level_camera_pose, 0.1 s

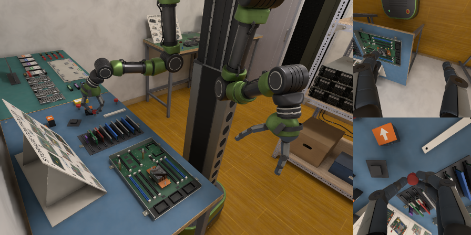R -377 621 928, 0 100 0, 98 0 19, 16, tips 0 -17 145, 12 17 147, -12 15 147. L 286 448 487, -31 95 5, 66 25 -71, 126, tips 0 75 145, 12 -74 147, -12 -74 147. Base. Camera 702, 4 57 82, 100 -7 0
R406655482500600500598500519016t500500500i500500500m500500500 L572612372469595505566525429126t500500500i500500500m500500500 B500500500

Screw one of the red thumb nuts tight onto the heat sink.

R417651470500600500595500532002t500508498i500493498m500493498
